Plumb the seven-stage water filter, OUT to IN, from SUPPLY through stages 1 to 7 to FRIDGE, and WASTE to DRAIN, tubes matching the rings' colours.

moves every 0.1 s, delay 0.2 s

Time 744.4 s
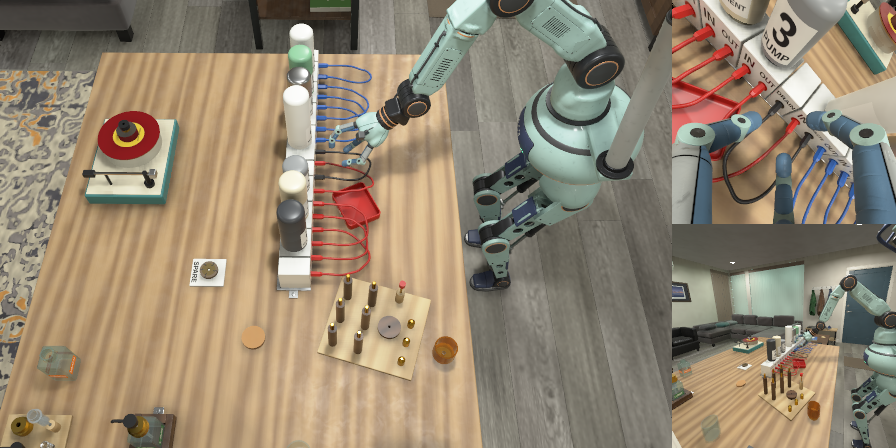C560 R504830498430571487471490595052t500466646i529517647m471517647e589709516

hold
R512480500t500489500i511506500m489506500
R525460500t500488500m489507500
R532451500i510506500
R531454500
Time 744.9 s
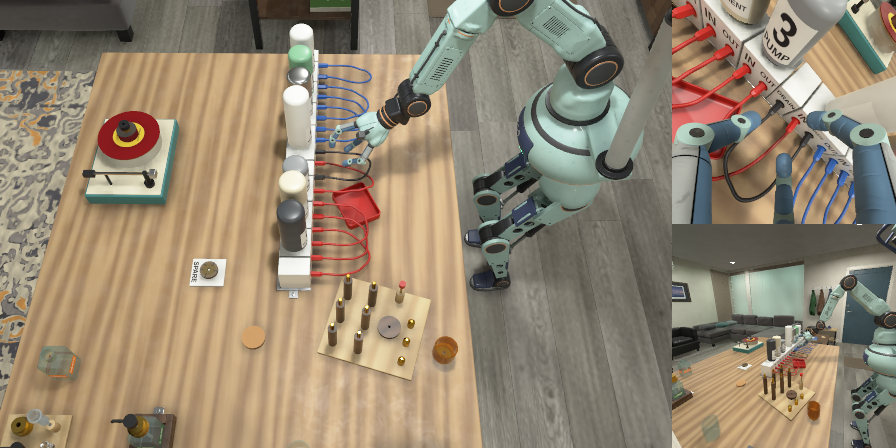C560 R506827498431571487471490595055t500464647i531518647m469517647e591706516

R527458500
R522465500
R516476500
R509486500
R503494500
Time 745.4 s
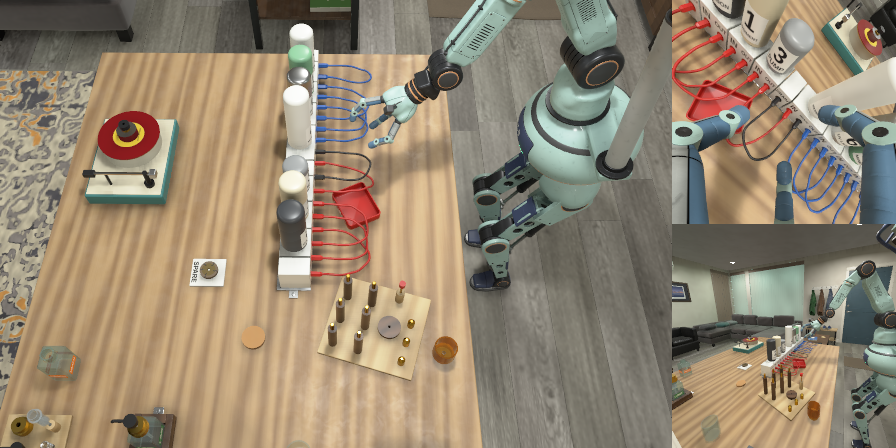C560 R521803498430570487471490595077t500454647i540523647m460523647e614688520

hold
hold
R500500498500499499500
R500503488500497498500
R501507469500493496500
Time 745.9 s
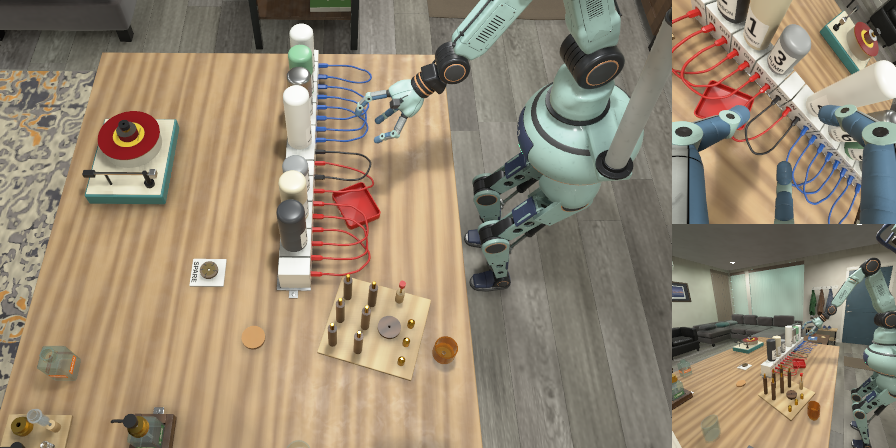C560 R523800497431571487471490595077t500454647i540523647m460523647e618686521

R504512447500487492500
R510516429501482489500
R519520415503479487500
R530521403505476486500
R540520400507475486500
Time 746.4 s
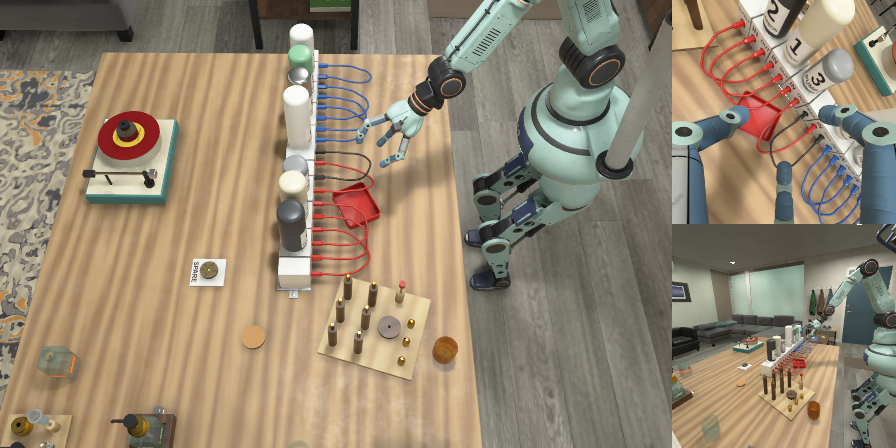C560 R526805477442578476454493588077t500454647i540523647m460523647e614689515

R551520401510474486500
R559520409512474488500
R562517422513476491500
R559513437513479493500
R554509449513482495500
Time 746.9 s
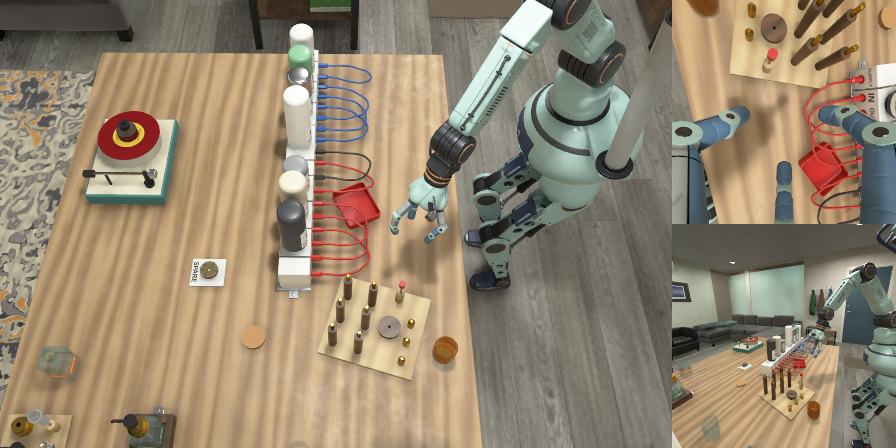C560 R550817426477593472418497558077t500454647i540523647m460523647e609700492

R545507461511486498500
R535505472508490499500
R520503485505494500500
R509501494
hold
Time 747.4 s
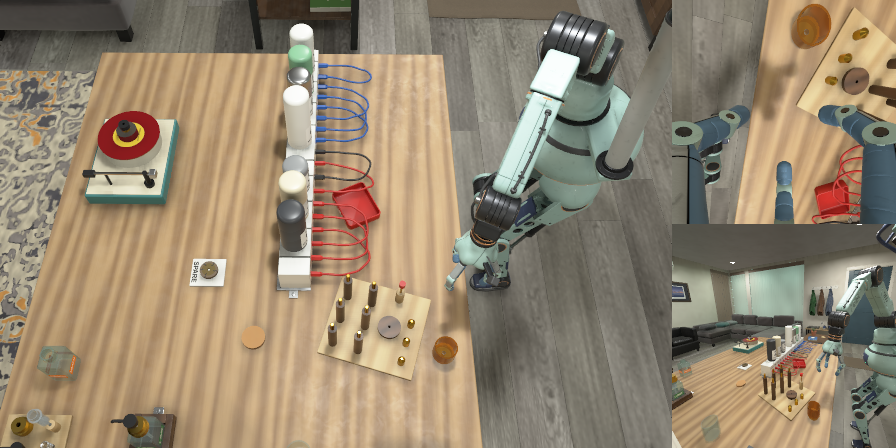C560 R577822401490599489405493530077t500454647i540523647m460523647e615709472

hold
R498501496
R496504489
R492508478
R488511468
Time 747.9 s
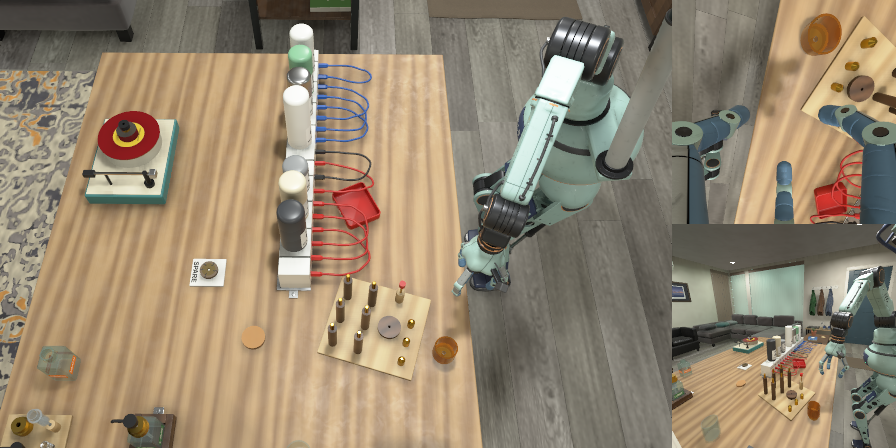C560 R579822399490599490404493528077t500454647i540523647m460523647e616710470

R484514459
R482517454
R483519455
R486520460
R490520472499500500500
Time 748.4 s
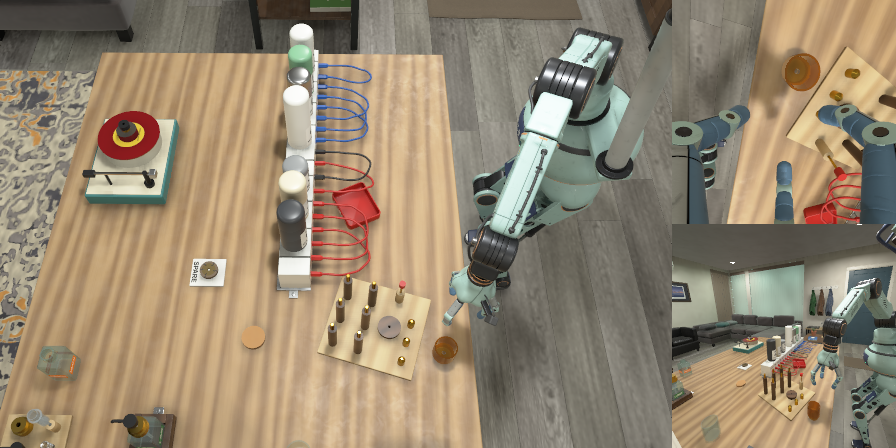C560 R572829381490599491404493528077t500454647i540523647m460523647e612728457

R494519482
R496515491
R499509497
R500504500
R500501500
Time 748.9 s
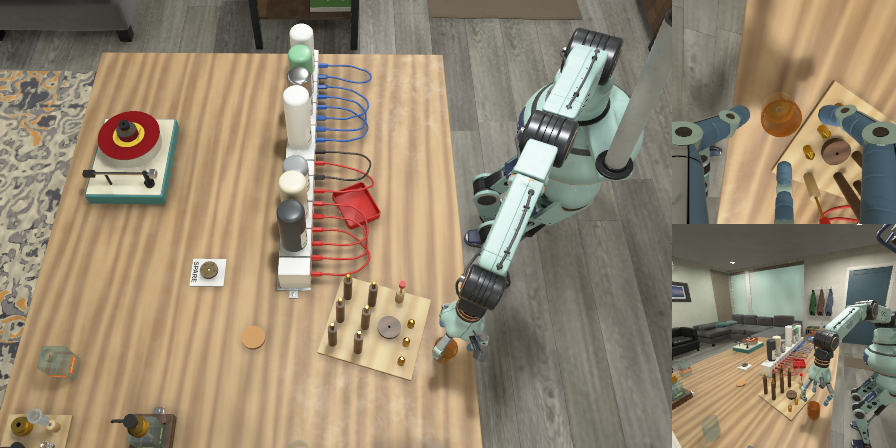C560 R567839368491599491404494528077t500454647i540523647m460523647e611752448

hold
hold
R500504499
R499509499
R499515498500499500500
R499517498
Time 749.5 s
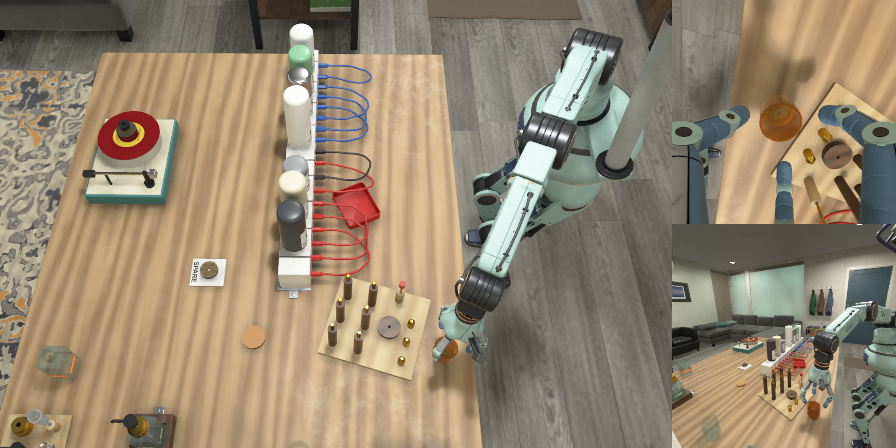C560 R567841367490599490404493528077t500454647i540523647m460523647e611753448

R499519499
R500518500
R500514500
R500508500
R500504500
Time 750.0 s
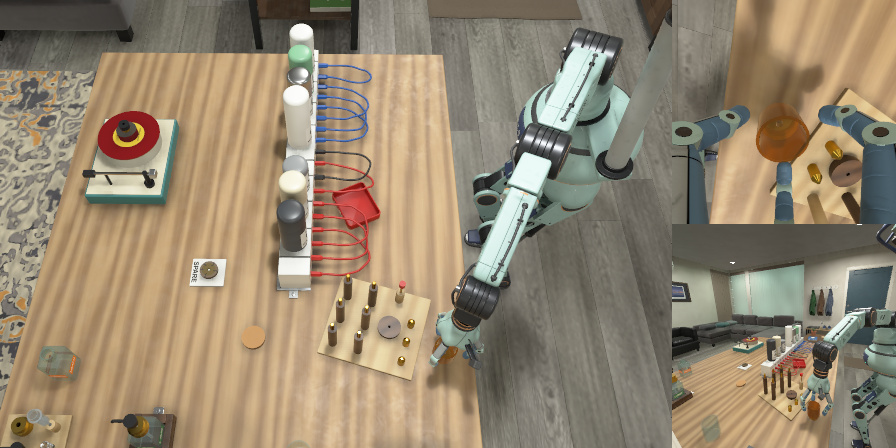C560 R567850367490599490404493527077t500454647i540523647m460523647e610760447

hold
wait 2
Rt500505500i496497500m504497500
hold
Rt500505500i496497500m504497500
Rt500505500i495498500m504497500
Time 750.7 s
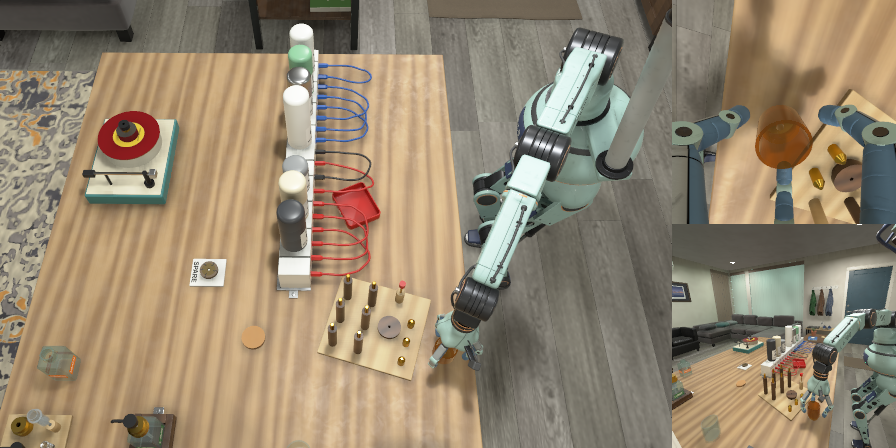C560 R567852367490599490404493527076t500454647i540523647m460523647e610762447

Rt500505500i495498500m504498500
Rt500505500i495498500m505498500
Rt500505500i496497500m500501500
Rt500505500i496497500m499501500
Rt500506500i496497500
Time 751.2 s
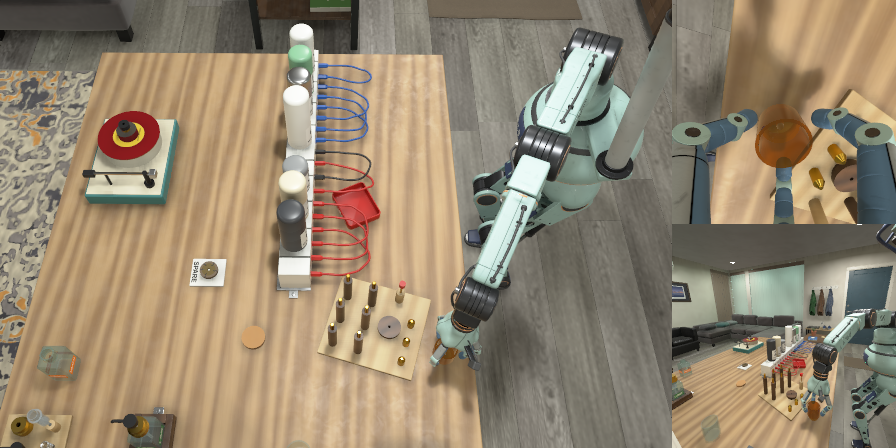C560 R567852367490599490404493527061t500462647i533519647m466520647e610762447

Rt500505500i495497500m499500500
Rt500501500i495498500
Rt500501500i499499500m501499500
Rt500505498i495497498m506496499
Rt500510497i491494496m511494497
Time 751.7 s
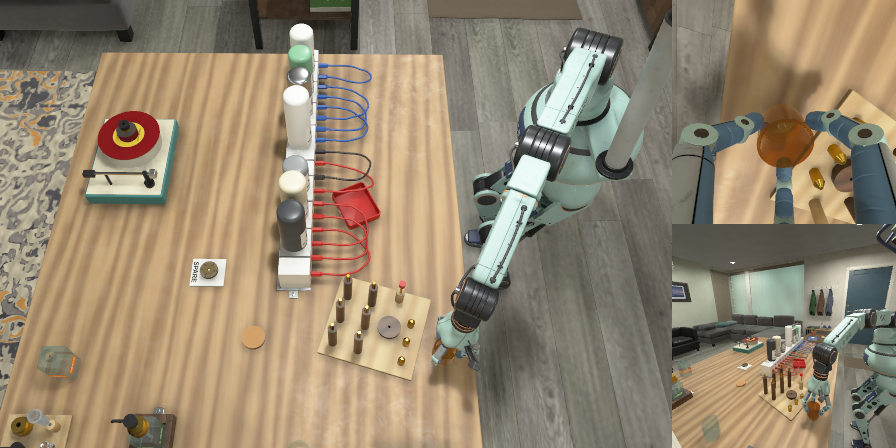C560 R567852367490599490404493527054t500468647i528517647m465520647e610762447

Rt500512496i487492495m513492496
hold
Rt500510497
Rm512493497
Ri489492496
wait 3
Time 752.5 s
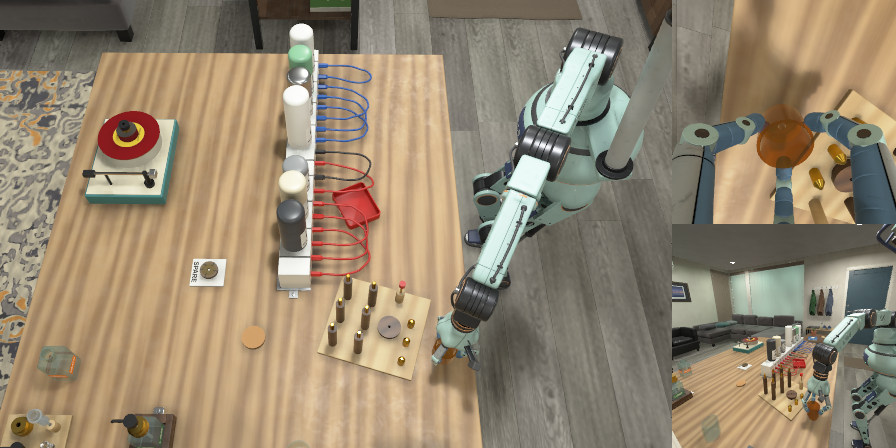C560 R567852367490599490404493527050t500470646i527516646m467519646e610762447

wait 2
R500495501
R499491503
R498486512
R497483522500501501500
R495484535
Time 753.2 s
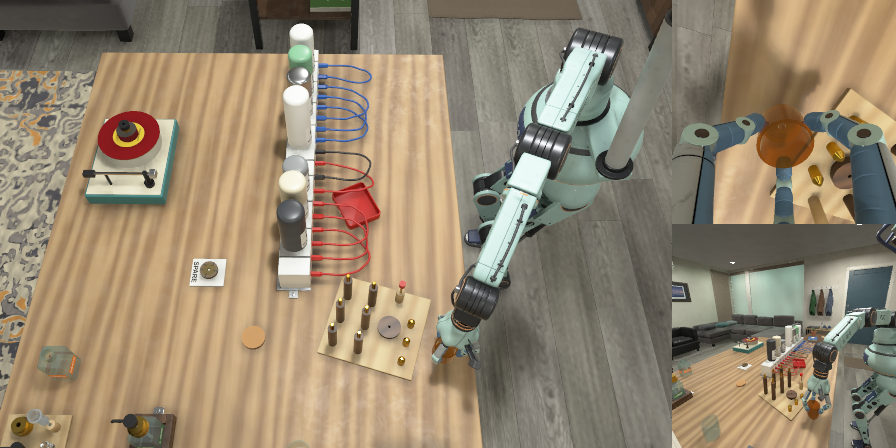C560 R567850367490599490404493527050t500470646i527515646m467519646e610760447

R494488546
R494491551
R494493553501500499500
R494494554
R493494555
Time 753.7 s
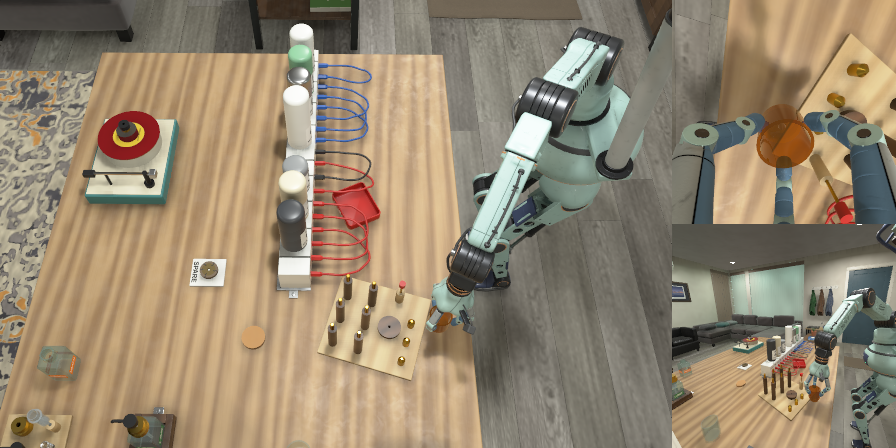C560 R564843387489599489404492528050t500470646i527515646m467519646e607734458

R493494554
R493494554
R493494554
R493495553
R493495553
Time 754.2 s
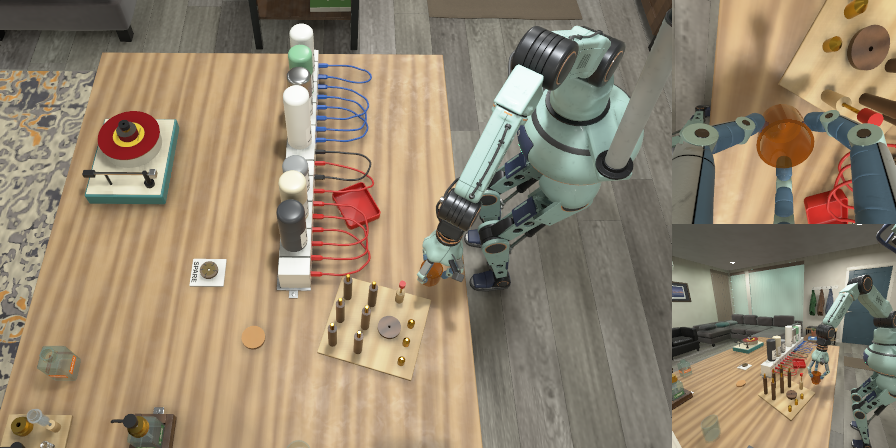C560 R560840417490599490404493528050t500470646i527515646m467519646e603717474

R493494553
R494495550
R494499548
R495505537
R497510525
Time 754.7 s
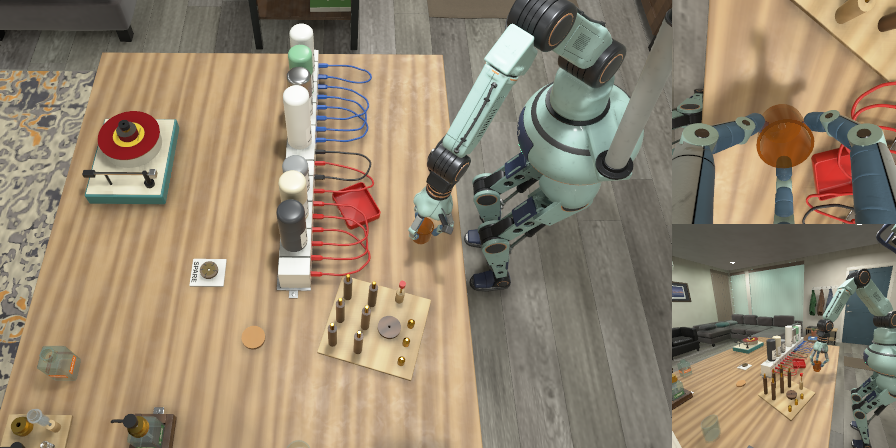C560 R556837445490599490404493528050t500470646i527515646m467519646e601706490

R498515514
R499518505
R499518501
R500516499
R500513499m511492497
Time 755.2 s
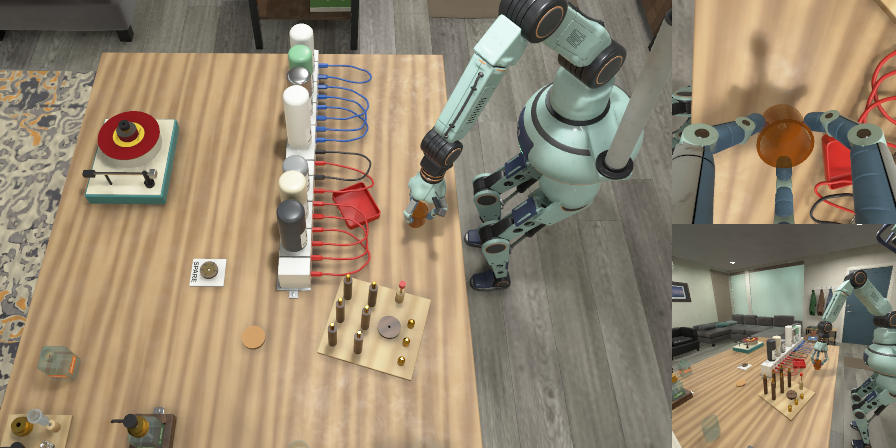C560 R555843458490599490404493528050t500470646i527515646m467519646e598707494

R500511500
R500507500
R500504500
hold
hold
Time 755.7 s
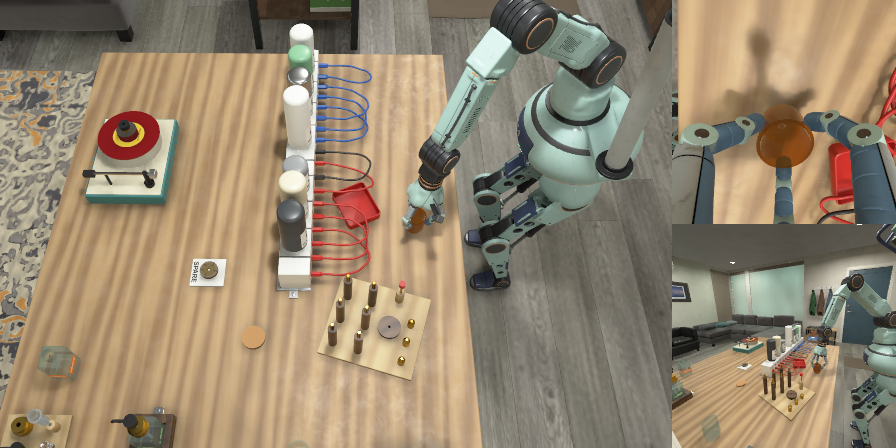C560 R555850457490599490404493528050t500470646i527515646m467519646e594712492

hold
R500500500
R500501500
R500502500
R500502500
R500502500
R500502500
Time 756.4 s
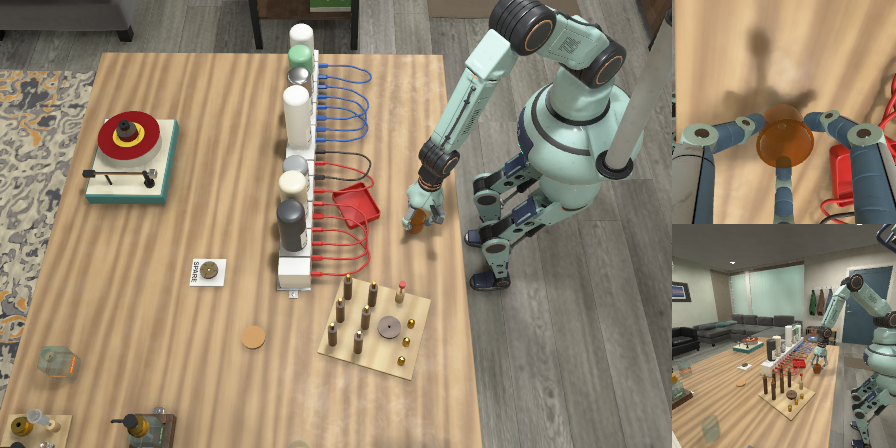C560 R555851457490599490404493528050t500470646i527515646m467519646e594713492

R500502500
R500500500
R501499500
hold
R500500500
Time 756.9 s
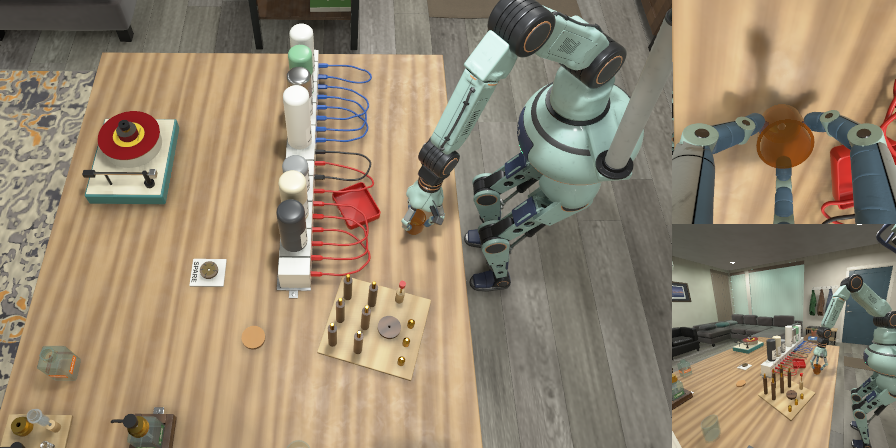C560 R555851457490599490404493528050t500470646i527515646m467519646e593713491

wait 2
Rt500506498i493495498m507495498
Rt500501500i499499500m501499500
Rt500498500i502501500m498501500
Rt500496500i503502500m497502500
Rt500490500i507504500m493504500
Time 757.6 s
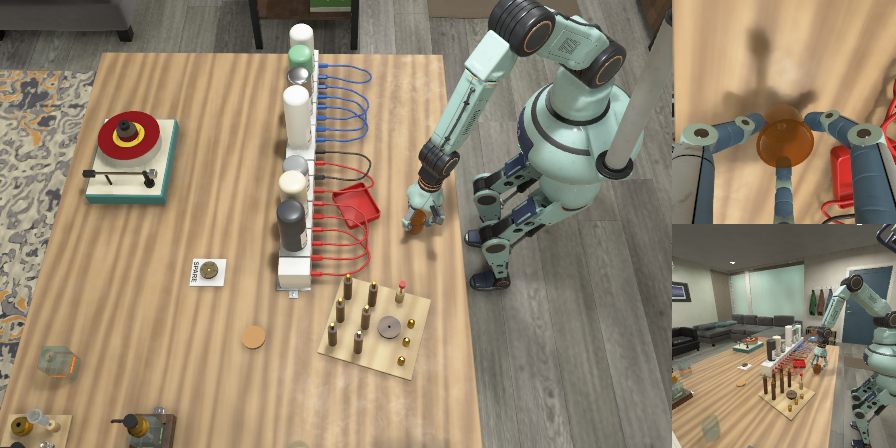C560 R555851457490599490404493528052t500469647i528516647m466519646e594713491

Rt500484500i513508500m489507500
Rt500488500i510506500m493504500
Rm499501500
hold
hold
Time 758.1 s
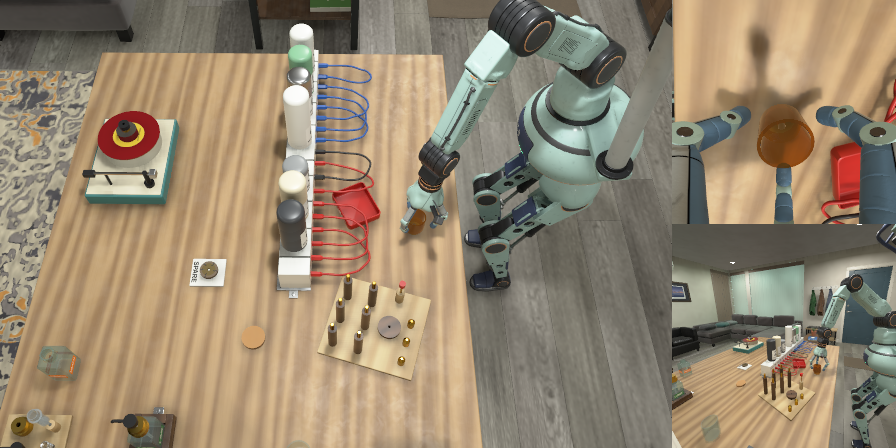C560 R555851457490599490404493528078t500454647i539523647m457525647e594713491

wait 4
R500499500
R500496500
R500493500
R500489500
R501485500
R501481500
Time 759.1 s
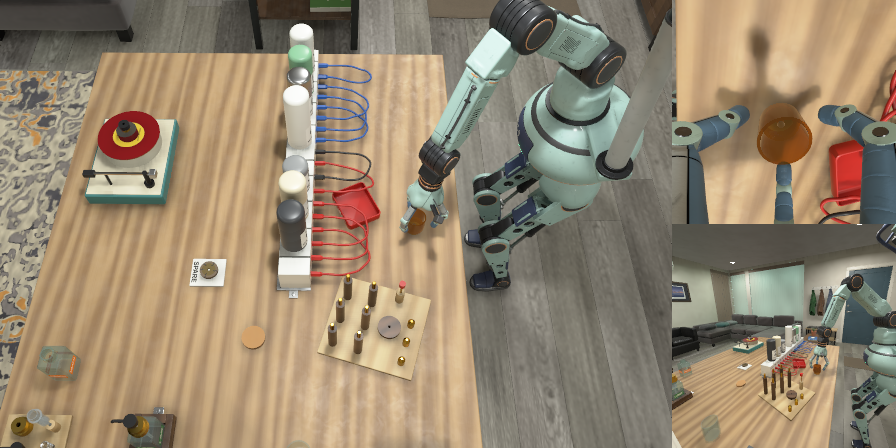C560 R555850457490599490404493528078t500453647i540523647m459523647e594712492

R500481500
R500485500
R500489500
hold
hold
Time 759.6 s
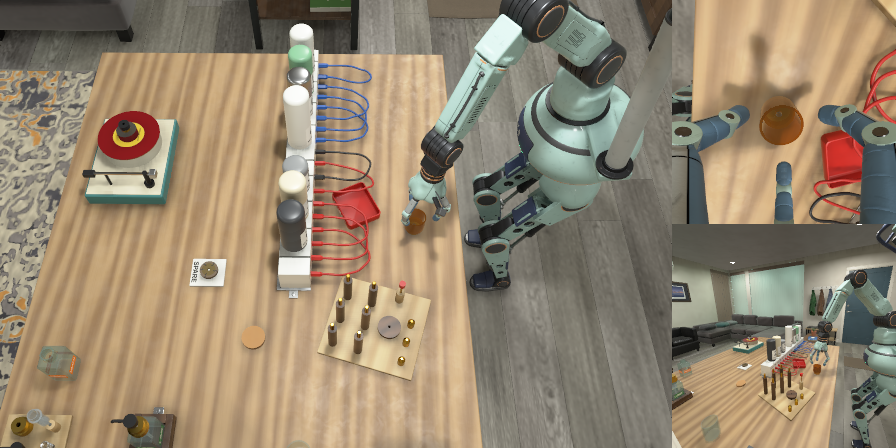C560 R555841457490599490404493528078t500453647i540523647m459523647e599706495

hold
hold
R504497500
R510492500
R519484500
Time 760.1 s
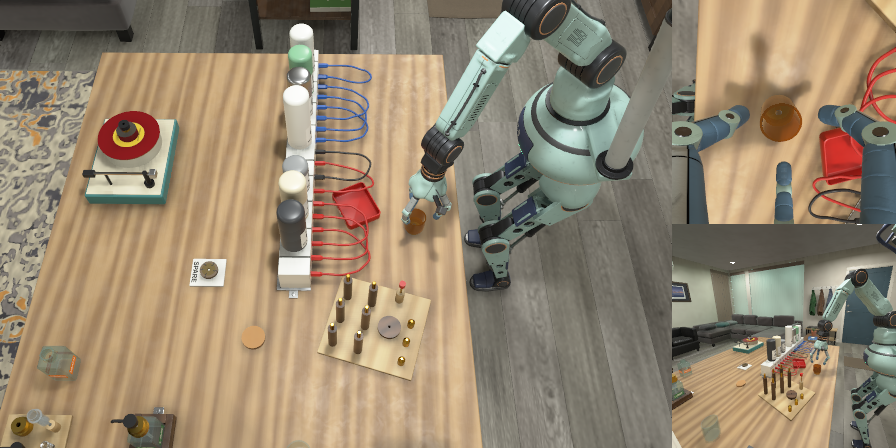C560 R555839457490599490404493528078t500453647i540523647m459523647e599705495

R529477500
R537470499
R541467499
R538469500
R532474500
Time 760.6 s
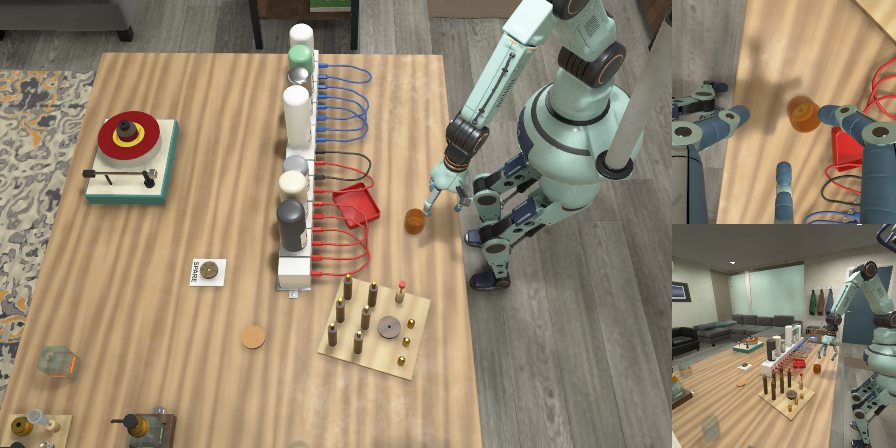C560 R569827457489599490404492528078t500453647i540523647m459523647e610696499

R523482500
R513490500
R506496500
hold
hold
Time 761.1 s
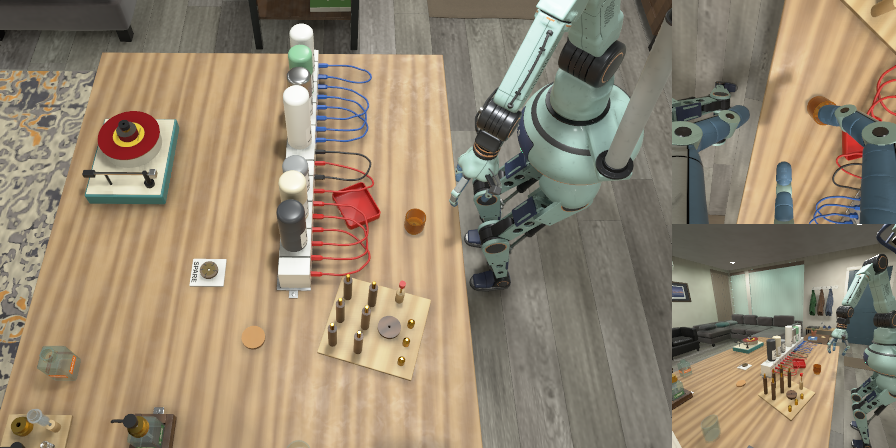C560 R582817457489599490404493528078t500453647i540523647m459523647e623687505

hold
hold
hold
hold
hold
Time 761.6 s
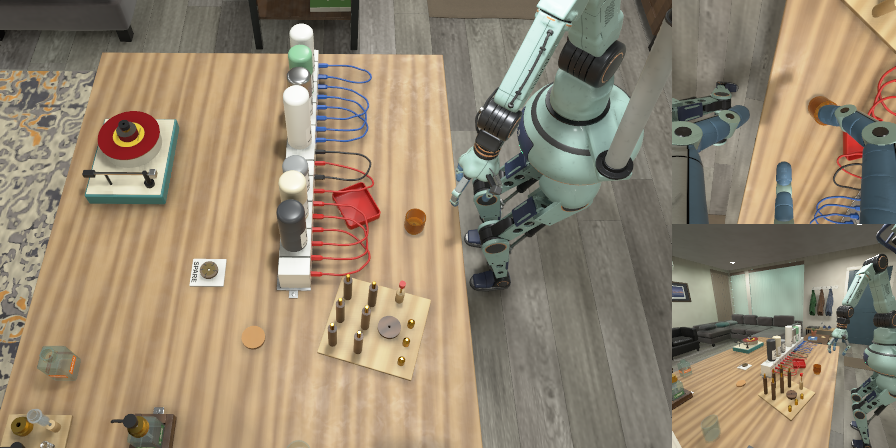C560 R582817457490599490404493528078t500453647i540523647m459523647e624687505

hold
hold
hold
hold
hold
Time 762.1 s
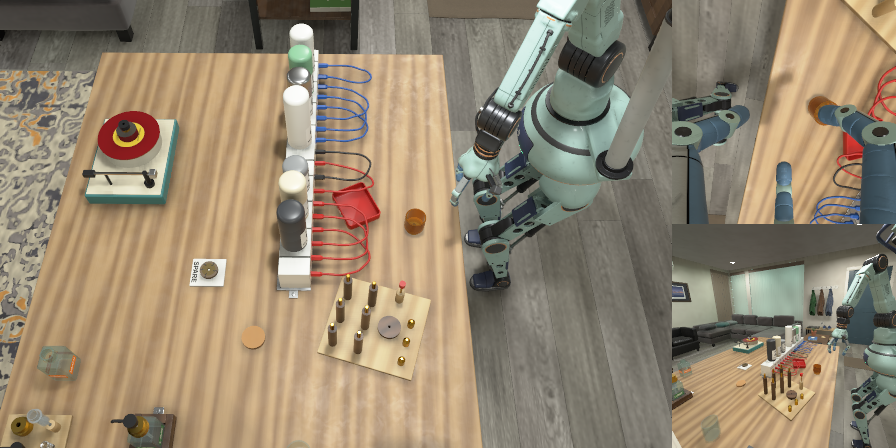C560 R582817457490599490404493528078t500453647i540523647m459523647e624687505

done
